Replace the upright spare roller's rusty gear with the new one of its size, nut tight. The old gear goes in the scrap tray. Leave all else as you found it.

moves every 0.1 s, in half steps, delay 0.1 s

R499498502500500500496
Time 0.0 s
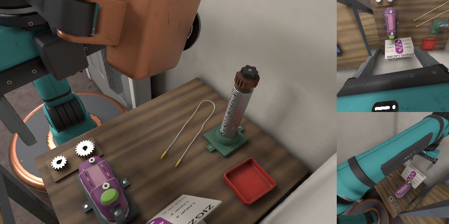C549 R473555300500600500572500570110

R512500511500508500500
R531504526500520500492
R558510548500536500500
R582516566500552500494
R599518578500560500500
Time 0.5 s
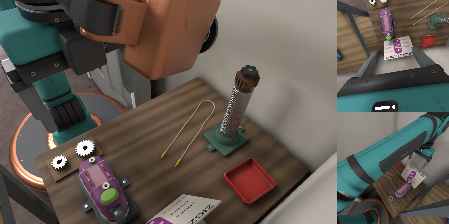C549 R479556304500600500580500560095

R605520583498566499494
R605520583498566499500
R606520584499568497494
R606520584501566498500
R606520584501568498494
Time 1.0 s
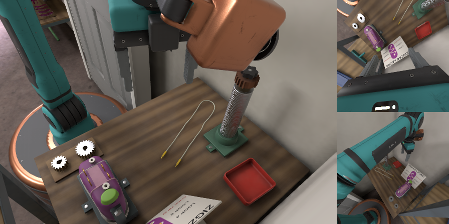C549 R500560321500600499599501516083

R605520583501566498500
R606520584501568498494
R606520584501566498500
R606520584501568498494
R605520583501566498500
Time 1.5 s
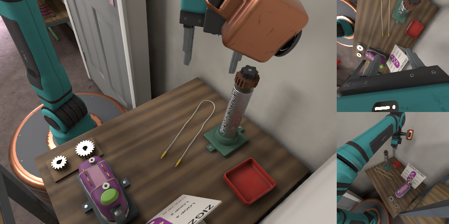C549 R523565339500600499595500468065

R606520582501566498495
R602522580501564498500
R599526578501562498500
R579532564503552499500
R557538545502538501500
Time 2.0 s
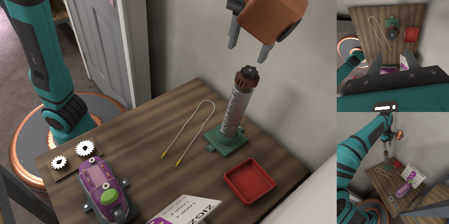C549 R544570356500600499570499429060

R529534525502522501500
R512520511
hold
R497498501501500498500
hold
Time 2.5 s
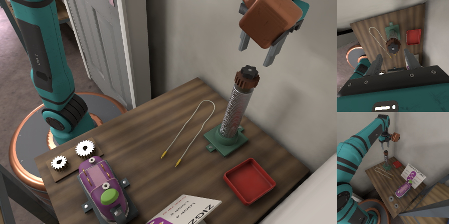C549 R550576360499600500560500420060

hold
R498516499500502500494
R497534498500502500492
R497548498
R497550498498502499500
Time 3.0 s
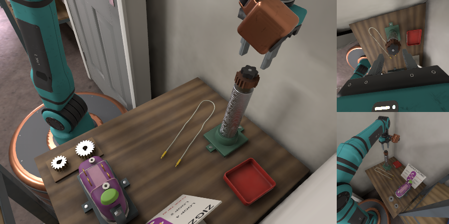C549 R550579360500600500560500420052

R498546499
R498542499
R497528501
hold
hold
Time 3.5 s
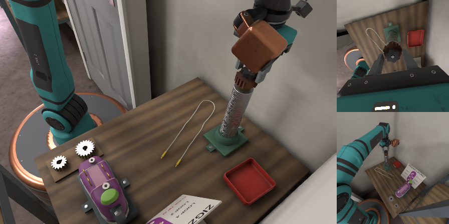C549 R550588360500600499559500419052

hold
hold
hold
hold
R496494500
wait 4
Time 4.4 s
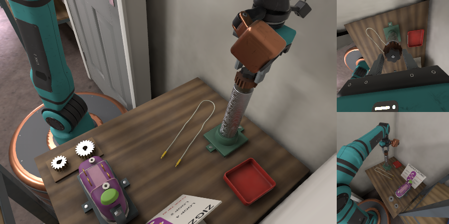C549 R550588360500600499559500419052

R496496500500500500460
R496496500500500500460
R497496498501500498460
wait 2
R497498501500500500460
R497498501500500500490
R497498501500500500490
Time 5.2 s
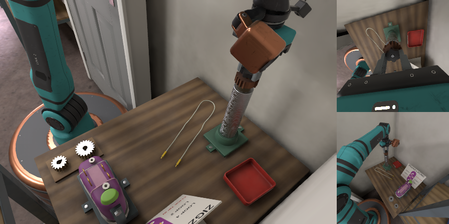C549 R550588359500600500559500419034

R497498501500476500490
R497498501500434500500
R497498501500394500500
R497498501500372500500
R496498503500364500500
R496498503500362500500
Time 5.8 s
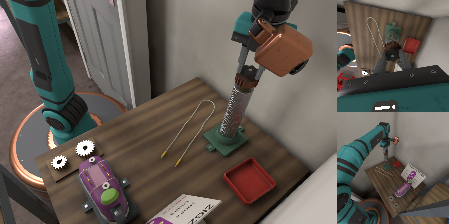C549 R550588359500600500590500456034

R496498503500360500500
R494498503500360500500
R494498503500360500500
R494498503500360500500
R492498502500384500500
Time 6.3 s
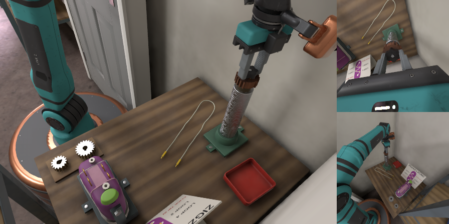C549 R550588359500600500586500552034

R492498502500428500500
hold
R492498502502490501500
hold
hold
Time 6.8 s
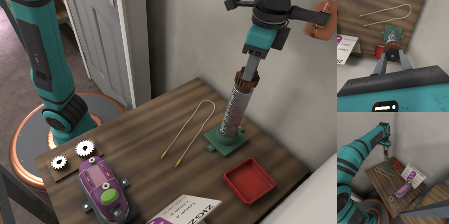C549 R551588360501600500549500587034

hold
R490498501502500501513
hold
hold
hold
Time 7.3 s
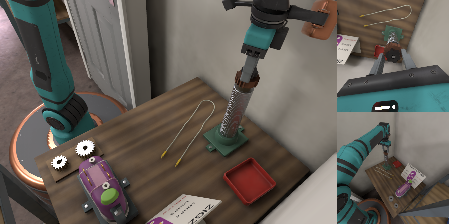C549 R549588360501600500548500588047

R500498500500508500500
R498496499500546500500
R497496501500592500500
R497496501500626500500
R497498501500640500500
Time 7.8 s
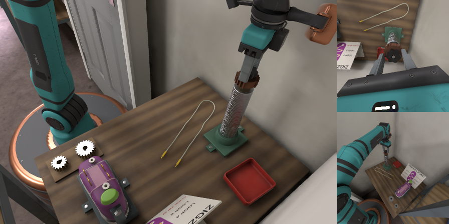C549 R550588360500600500566500575047

R497498501500642500500
R497498501500644500500
R497496501500644500500
R497496501499644502500
R498496499499644502500
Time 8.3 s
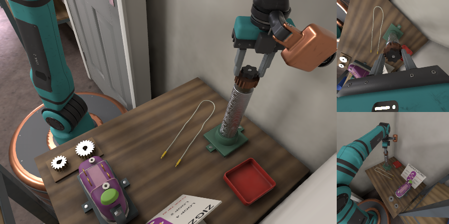C549 R550588360501600500598500483047

R498498499499644502500
R498498499500644500500
R496498500500644500500
R496496500500622500500
R497496501500578500500
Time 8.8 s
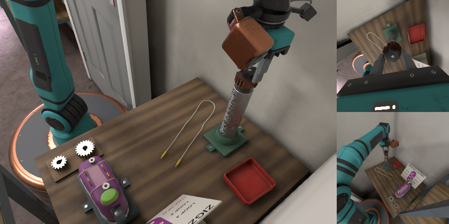C549 R550588360500600500535500406047

R497498501500536500460
R497498501502510501460
R497498498502502501461
hold
R497498501500480500500
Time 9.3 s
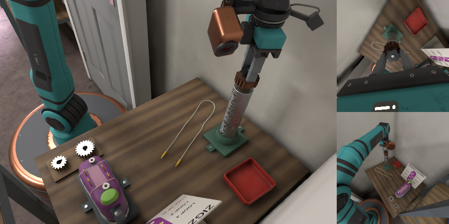C549 R550588360500600500501500400038

R497498501500436500500
R497498501500392500500
R497498501500366500500
R496498500500358500500
R496498500500358500500
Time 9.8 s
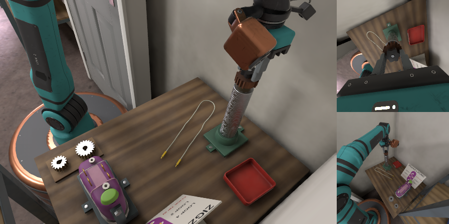C549 R550588360500600500556500417038

R496498500500356500500
R495498502500356500500
R495498502500356500500
R495498502499356502500
R495498502499356502500
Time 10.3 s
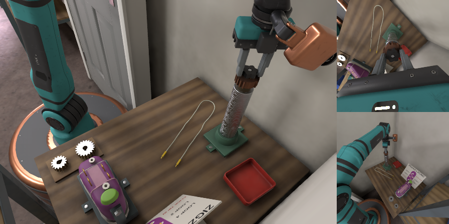C549 R550588359500600500600500507038

R495498502499356502500
R495498502500358500500
R493498501499394502500
R493498501499438502500
hold
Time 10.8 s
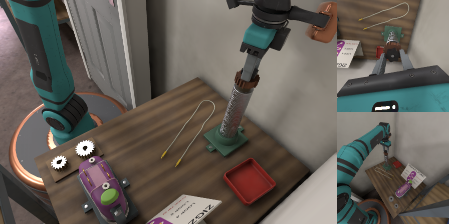C549 R550588360501600500553500585038

hold
hold
hold
R493498501499502502510
R493498501499502502509
hold
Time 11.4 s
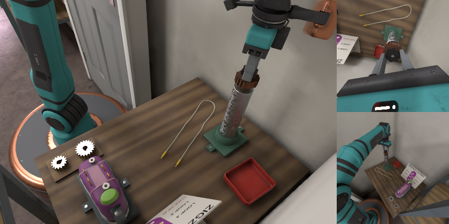C549 R550588360501600500548500588039

hold
R497498501500518500500
R497498501500560500500
R496496500500602500500
R497496501500630500500
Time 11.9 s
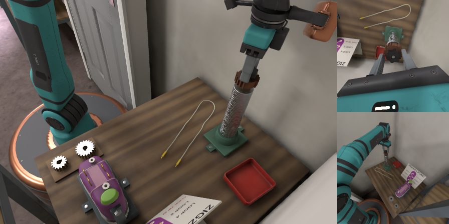C549 R550588360500600500557500582047

R497498501500640500500
R497498501500644500500
R497498501500644500500
R498496499500644500500
R497496501500644500500
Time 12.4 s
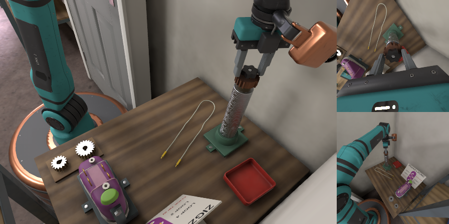C549 R550588360500600500600500498047

R496496500500644500500
R496498500500644500500
R498498499500644500500
R498498499500642500500
R498498499500610500500
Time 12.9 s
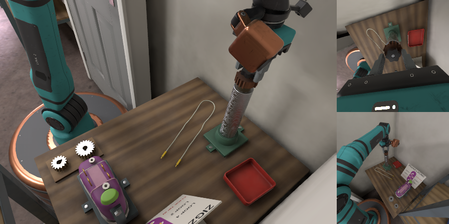C549 R550588360501600500548500412047

R497496501500566500460
R497496501500526500460
R497496501502506501463
hold
hold
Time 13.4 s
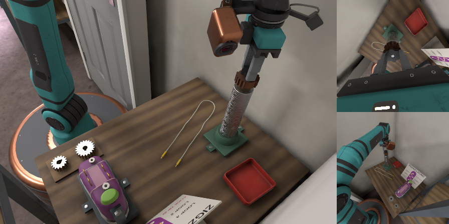C549 R550588360500600500501500400033

R498496499500466500500
R498496499500420500500
R498496499500382500500
R498496499500362500500
R497496501500356500500
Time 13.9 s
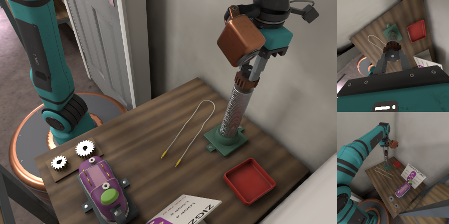C549 R550588360500600500543500410033

R497496501500356500500
R497496501499356502500
R497496501499356502500
R495496502500356500500
R495496502500356500500
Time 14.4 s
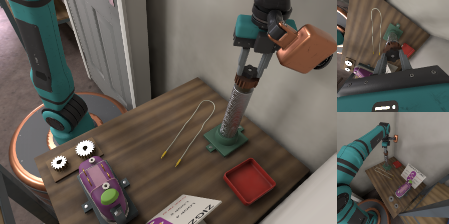C549 R550588359500600500600500492033

R495496502500356500500
R495496502500356500500
R494496503500366500500
R492496502500406500500
hold
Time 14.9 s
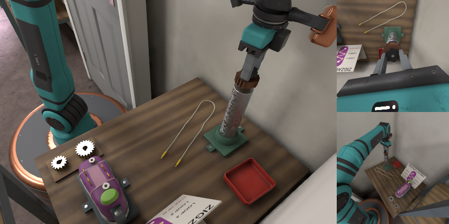C549 R550588359500600500559500580033

hold
hold
hold
R492496502500500500514
hold
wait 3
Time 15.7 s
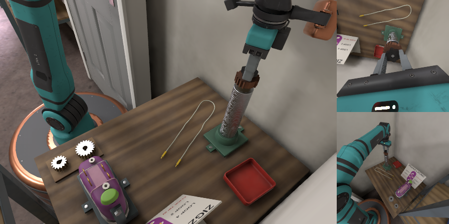C549 R550588360500600500548500588033

hold
hold
R498500499500530500500
R498500499500574500500
R498498499500614500500
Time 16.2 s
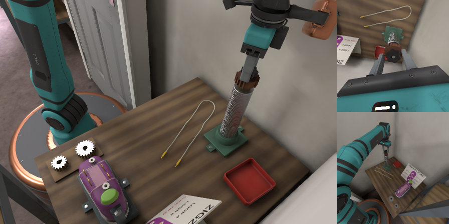C549 R550587360500600500551500586047

R497496501500636500500
R497496501500642500500
R497498501500644500500
R497498501500644500500
R498498499499644502500
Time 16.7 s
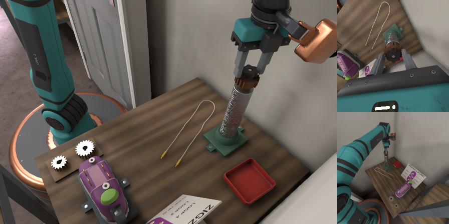C549 R550587360500600500599500512047

R498496499499644502500
R498496499499644502500
R497496501500644500500
R496498500500644500500
R496498500500638500500
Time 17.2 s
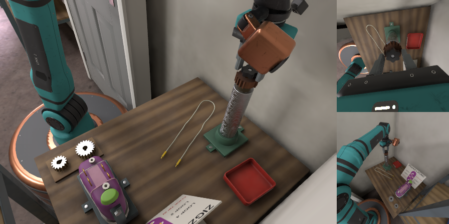C549 R550587360500600500560500420047

R497498501500598500500
R497498501500554500460
R497496501500518500460
R497496501502504501460
R497496498500500500490
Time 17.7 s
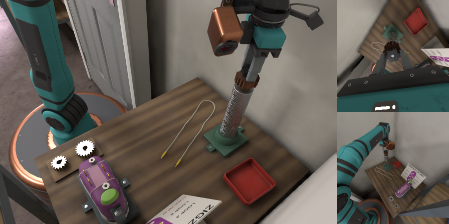C549 R550588360500600500500500400038

R498496499500492500490
R498496499500452500490
R498496499500408500500
R498496499500374500500
R498496499500360500500
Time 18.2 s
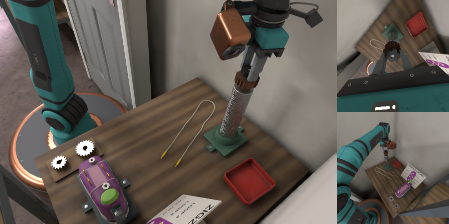C549 R550588360500600500521500402037

R497496501500356500500
R497496501500356500500
R497496501500356500500
R497496501500356500500
R495496502500356500500
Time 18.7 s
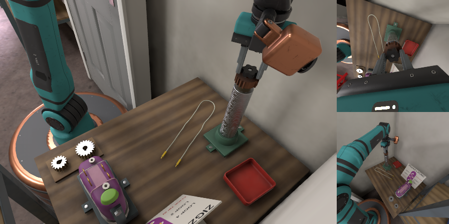C549 R550587359500600500595500467037

R495496502500356500500
R495496502500356500500
R495496502500356500500
R494496503500376500500
R492496502499420502500
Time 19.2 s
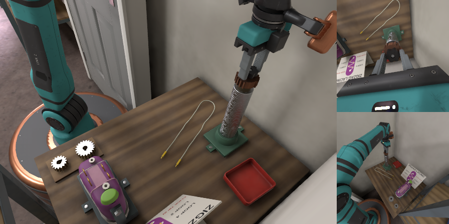C549 R550587359501600500576500565037

R492496502499462502500
hold
hold
hold
R492496502499500502510
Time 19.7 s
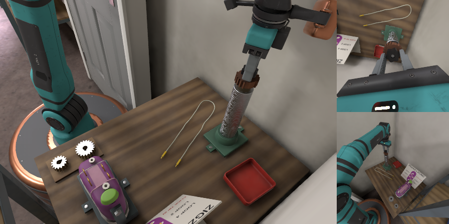C549 R550587360501600500548500588037

hold
hold
hold
R499500497500506500500
R498498499500542500500
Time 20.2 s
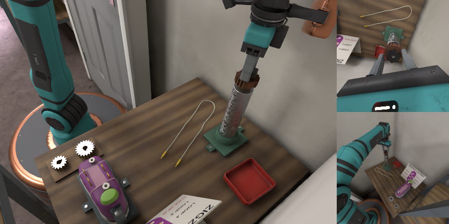C549 R549587360500600500548500588047

R498498499500588500500
R497498501500622500500
R497498501500638500500
R496496500500642500500
R496496500500644500500
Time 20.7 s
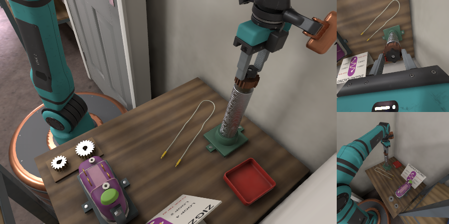C549 R550587360500600500589500546047

R497496501500644500500
R497498501500644500500
R497498501500644500500
R497498501500644500500
R498496499500642500500
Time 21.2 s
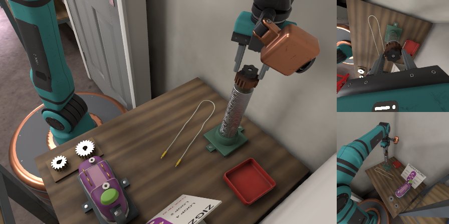C549 R550587360500600500585500447047

R498496499500642500500
R498498499500626500500
R497498501500584500500
R497498501500540500460
R497496501502512501460
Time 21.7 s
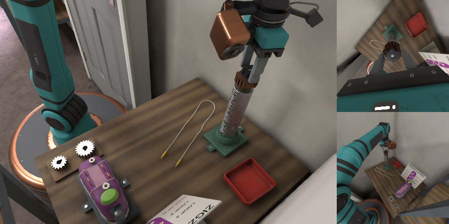C549 R550587360501600500507500400047

R496496500502502501460
R497498498500500500490
R497496498500482500490
R496496500500440500490
R497496501499396502500
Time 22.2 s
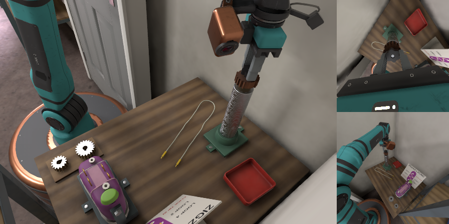C549 R550587360501600500503500400034

R497496501499370502500
R497496501499360502500
R496496500499358502500
R496496500499356502500
R496496500500356500500
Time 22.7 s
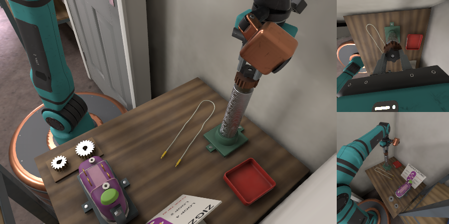C549 R550587360500600500578500437034

R495496502500356500500
R495496502500356500500
R495496502500356500500
R495496502500356500500
R495496502500358500500
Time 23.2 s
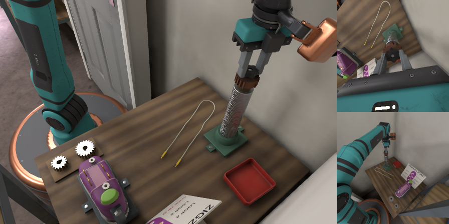C549 R550587359500600500593500536034

R493496501498390499500
R493496501498434499500
hold
hold
hold
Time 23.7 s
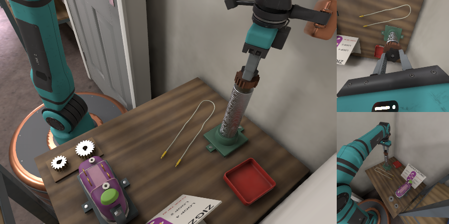C549 R550587360501600500549500587034

hold
R493498501499502502513
hold
hold
R497498501500500500500
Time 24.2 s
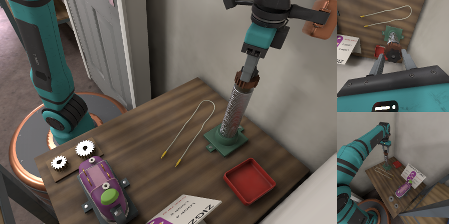C549 R550587360500600500548500587047

R497498501500514500500
R497496501500554500500
R497496501500598500500
R498498499500628500500
R498498499500640500500
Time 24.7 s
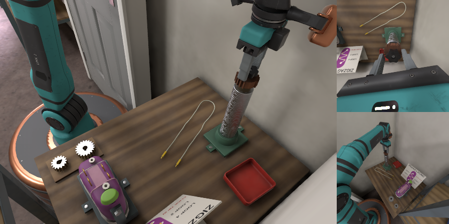C549 R550587360500600500575500566047

R497498501498642499500
R497496501498642499500
R496496500500642500500
R496496500500644500500
R497498501500644500500
